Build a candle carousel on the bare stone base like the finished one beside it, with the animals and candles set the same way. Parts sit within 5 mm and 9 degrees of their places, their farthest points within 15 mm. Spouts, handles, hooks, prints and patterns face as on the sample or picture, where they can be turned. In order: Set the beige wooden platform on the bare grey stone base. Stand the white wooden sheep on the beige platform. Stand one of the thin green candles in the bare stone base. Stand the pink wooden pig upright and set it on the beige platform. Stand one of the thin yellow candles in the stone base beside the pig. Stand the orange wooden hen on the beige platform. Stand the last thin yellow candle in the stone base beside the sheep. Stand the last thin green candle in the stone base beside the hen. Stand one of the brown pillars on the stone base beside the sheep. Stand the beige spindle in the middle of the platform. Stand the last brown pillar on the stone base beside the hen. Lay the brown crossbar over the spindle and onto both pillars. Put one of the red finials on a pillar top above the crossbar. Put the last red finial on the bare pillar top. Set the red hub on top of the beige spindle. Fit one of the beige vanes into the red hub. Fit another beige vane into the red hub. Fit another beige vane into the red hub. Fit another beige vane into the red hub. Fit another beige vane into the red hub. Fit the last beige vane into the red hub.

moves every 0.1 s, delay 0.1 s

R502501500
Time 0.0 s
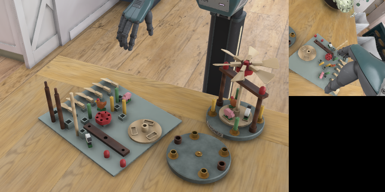C538 R493649513500600501439500420096t515488623i521606624m504606625r487607622l472604602e458628592

R498504503
R493510506
R487521511
R482532514
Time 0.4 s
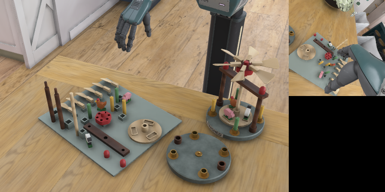C538 R491652514500600501440500420096t515488623i521606624m504606625r487607622l472604602e457629595

R479539516
R479542517
R480542516
R481541515
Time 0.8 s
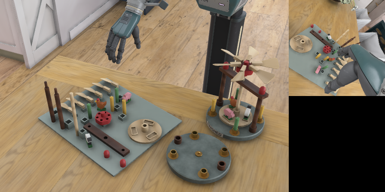C538 R481669522500600501440500420096t515488623i521606624m504606625r487607622l472604602e454637608

R484534513
R488525510
R494515505
hold
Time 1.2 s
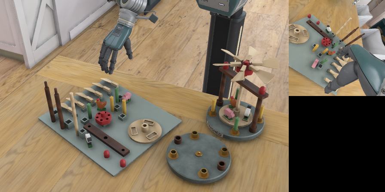C538 R475682527500600501440501420096t515488623i521606624m504606625r487607622l472604602e453643620

R501501500
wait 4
R502501500
hold
hold
hold
B503503503
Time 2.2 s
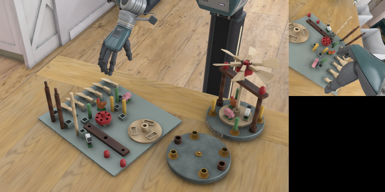C538 R475683527500600501440500420096t515488623i521606624m504606625r487607622l472604602e453643621

B509512511
R502501499 B517525521
B525536531
R503501497500500501500 B531544538
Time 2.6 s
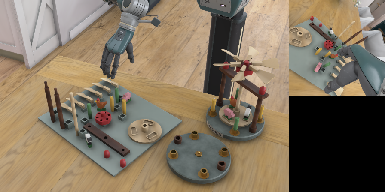C538 R479683519500600500442500418096t515488623i521606624m504606625r487607622l472604602e455643611

B534549541
B534549541
B531546540
B527540535
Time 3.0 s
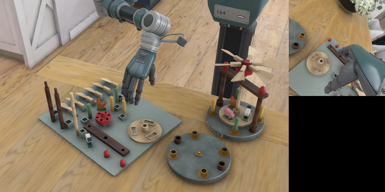C538 R499683483499600501452500412096t515488623i521606624m504606625r487607622l472604602e464643572

B521532527
B514520518
R500500502 B506508508
hold
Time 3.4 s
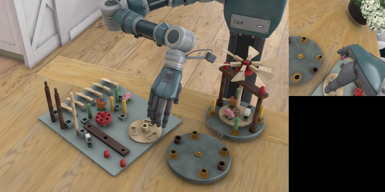C538 R517683460499600501460500408096t515488623i521606624m504606625r487607622l472604602e474643547

hold
hold
hold
hold
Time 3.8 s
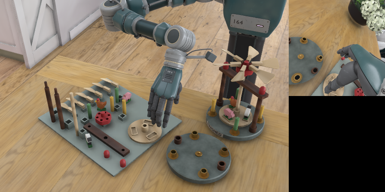C538 R516683461499600500460500408096t515488623i521606624m504606625r487607622l472604602e474643547

hold
hold
hold
hold
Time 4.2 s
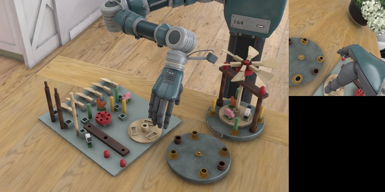C538 R517683460499600500460500408096t515488623i521606624m504606625r487607622l472604602e474643546

Ri501500500r500494501l500499500
Ri502500500m501500500r500467498l502482507
Rm502500500r502439474l505451500
Ri502500500m502500500r502446453l507438474
Rr504471452l505458454
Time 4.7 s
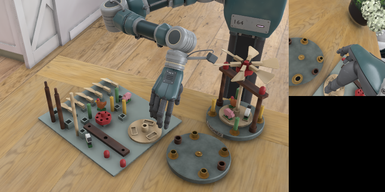C538 R517683460499600500460500408096t515488623i523605624m505606625r486568617l473581609e474643546

Rr502494474l503487462
Rr500499492l501500483
Rr500500495l501500494
R499500503500499499500t500505501i500492501m500495500l500500496
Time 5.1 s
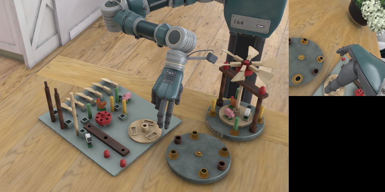C538 R517683460499600500460500408096t515488623i524605624m506606625r490540570l478539563e474643546

R493498507499497498500t500510501i500486501m500489500
R484499514498495496500t500511501i500486500m500488500l500500499
R474506522498492493500t500513500i500489500m500488500
R469516525497490491500t500512500i500488500m500488500
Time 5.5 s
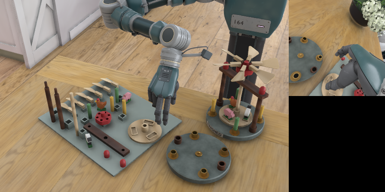C538 R513682463502600499464500407082t515497624i524592625m506596625r490540566l478539560e472642553

R469524525497490491500t500512500i500487500m500488500
R474530521498490491500t500513500i500488500m500488500
R482535514498490491500t500511500i500495500m500488500
R489533508498492492500t500508500i500496500m500495500
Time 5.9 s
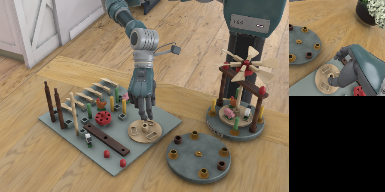C538 R500692473516599497479501402052t515512624i524576625m506581625r490540566l479539560e470639576

R495526504499495495500t500502500m500496500
R499516502499497497500t500498500i500499500m500499500
R501507501t500506499i499496499m500495499r500501499l500500499
R501502501t500501500i499500500m500499500r500501500l501500500
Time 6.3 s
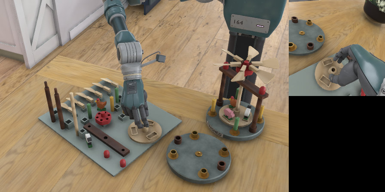C538 R497703475525597497488500401040t515518624i524573625m506574625r490540566l479539560e470641580

Rt500506500i500498500m500497500r500500499
Rt500499500i501502500m500501500r500500501
Rr500500501
R502501500r499500500
R501507500500500501500r500500499
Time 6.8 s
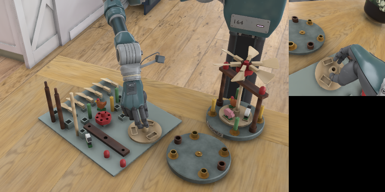C538 R497703476525597497488500401036t515521624i524572625m506572625r490540567l479539560e470641580

R500514500t500502500i500499500m500498500
R500516501t500504500i500496500m500496500
R501515501t500504500m500496500
R501509501t500504500i500496500m500496500
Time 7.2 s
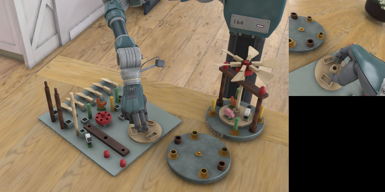C538 R497708476525597497488500401034t515522624i524572625m506571625r490540566l479539560e470642579

Rt500503500i500496500m500496500
Rt500503500m500496500
Rt500503500i500496500m500496500
Rt500503500i500496500m500496500
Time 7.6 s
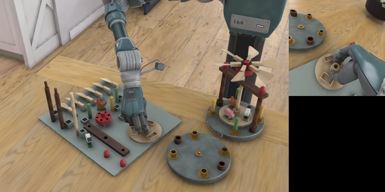C538 R497710476524597497488500401024t515527624i524566625m506566625r490540566l479539560e471643579

Rt500503500i500496500m500496500
Rt500499500i500496500m500501500
R502492500i500496500m500501500
R502482500i500498500
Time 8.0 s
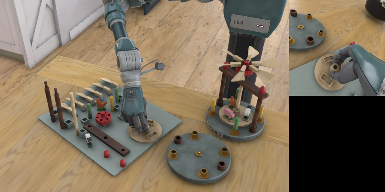C538 R497710476524597497488500401020t515528624i524562625m506563625r490540566l479539560e471643579

R502477499500501501500t500506499i499500500m500497499l500500499
R505477498500502500500t501509498i499500499m500496498r500500497l500500498
R516480491500504500500i499499499m500496499l500500497
R527486483500507500500i499496499r500500497
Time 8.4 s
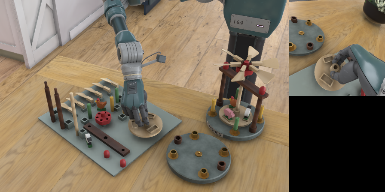C538 R497701475524597496486500401019t515529624i524562625m506563625r490540565l479539559e470641580

R536491476500509500500t500508498m500495499r500500497l501501497e500509469
R541494473500509500500i499495499m500495498r500500497
R543497472500509500500t500509498r500500497l501501498
R543499472500510500500m500495498r500500497l500500498
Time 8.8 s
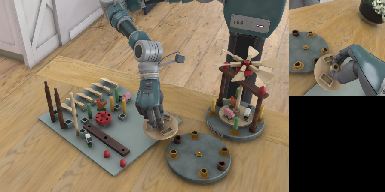C538 R511696465524597494475500403018t515529624i523562625m506562625r490540561l479540555e471645567

R543501472500511500500t500510498l500500498
R542503473500510501500r500501498l500500498
R538507476500509501500i500495498l500501498
R531509480500508500500r499501499
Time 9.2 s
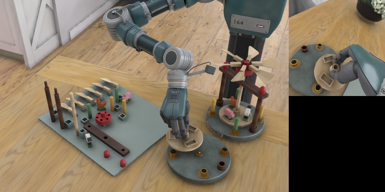C538 R530697453522597491461500408017t515529624i523561625m506562625r491540558l479540553e477654545

R520511488500505500500r499501499
R510511495499502500500
R504508499499501500500
Ri499496499r500501499l500501500
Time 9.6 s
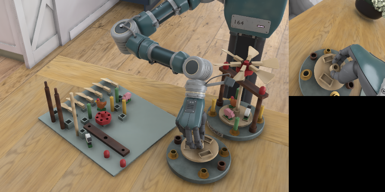C538 R539701446521597489453500412017t515529624i524561625m506562625r490541557l479541551e483659535

hold
hold
R501501500501501502500
R501501500501501503500
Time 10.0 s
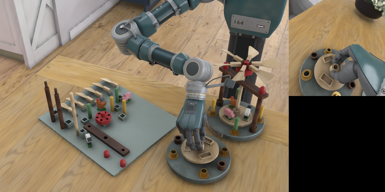C538 R539702446521597488453500412017t515529624i524561625m506562625r490542556l478542551e484660535

R501501499501501504500
R501501499502501504500
R502501500502501504500
R502501500501501504500
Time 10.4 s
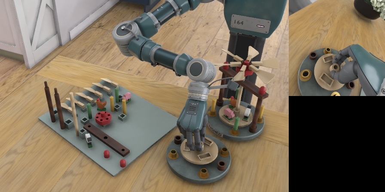C538 R539702446516598490451499413017t515529624i524561625m506562625r490542556l478542551e485660532

hold
hold
hold
hold
R501501501500499500500
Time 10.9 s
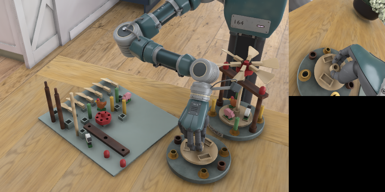C538 R539702446513599491451498413017t515529624i524561625m506562625r490542556l478542551e486659531

R501502501500499499500
R501505501
R501507500
R501507500
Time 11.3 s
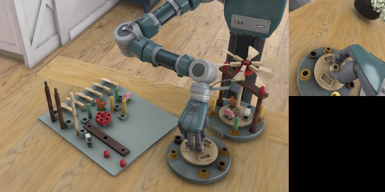C538 R539703446514599491452499413017t515529624i524561625m506562625r490542556l478542551e486660531

R502506500
R502504500t501510497m500494498r500501499
hold
R501501501
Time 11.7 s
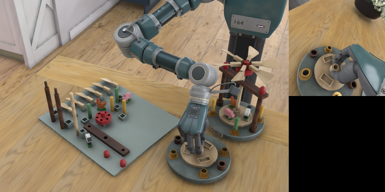C538 R539705446514599491452499413017t515529624i524561625m506562625r490542556l478542551e486661531

hold
hold
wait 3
R501502501
hold
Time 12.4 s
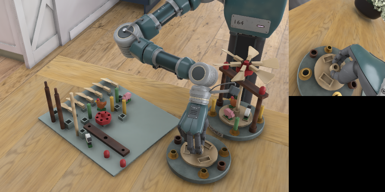C538 R539706446514599491452499413017t515529624i524561625m506562625r490543556l478542551e486661532

hold
Rt501508498i499497499m499496498
R501501500t500503500i500499500m500498500
Rt500499500i500501500m500501500
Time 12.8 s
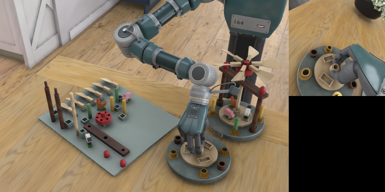C538 R539706446514599491452499413017t516529624i524561625m506562625r490543556l478542551e486661532

Rt500499500i500501500
Rt500498500i500502500m500502500
Rt500498500i500503500m500503500
Rt500495500i500507500m500507500r500499501l500499501
Rt500496500r500499502l500500503
Rt500498500r500498506l500499504
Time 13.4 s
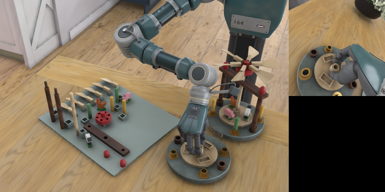C538 R539706446514599491452499413026t515525624i524566625m506567625r490543556l478542551e486661532

Ri500502500r500499504
Rl501498505
Rr500498503l501498503
Rr500498503l501499503
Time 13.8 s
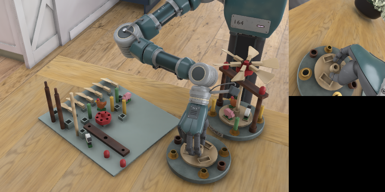C538 R539706446514599491452499413032t515523624i524570625m506570625r490541561l478540556e486661532

Rr500499503
hold
R501499501r500501502l500500501
R501494501
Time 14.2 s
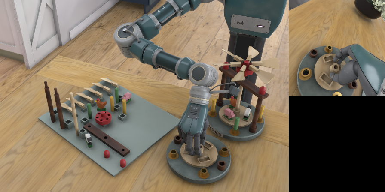C538 R539706446514599491452499413032t515523624i524570625m506570625r490539564l479539559e486661532

R501489501
R501487500
R501487500
hold
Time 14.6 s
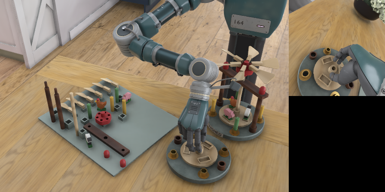C538 R539701446514599491452499413032t515523624i524570625m506570625r490540566l479539560e485659531

R501498501
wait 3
Rt499496501i499506502m500496498
Rt499486502i497517503m499483487
Rt500474500i495527500m499474468
